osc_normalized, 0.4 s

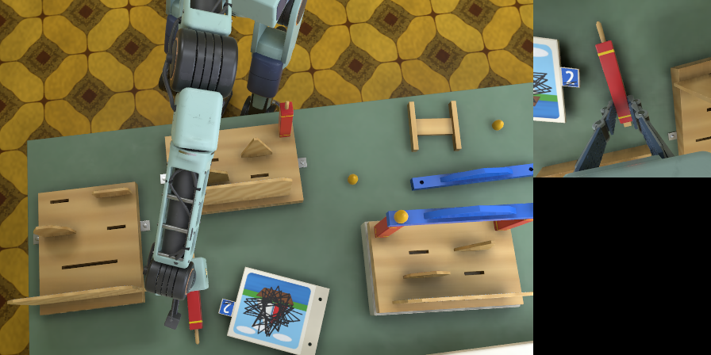R 628 213 26, -6 -4 -100, 53 -85 0, 25. Camera 634 395 1194, -23 -10 -97, -42 91 0

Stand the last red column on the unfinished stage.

[0.004, -0.008, 0.099, 0.013, -0.009, 0.020, 1.00]
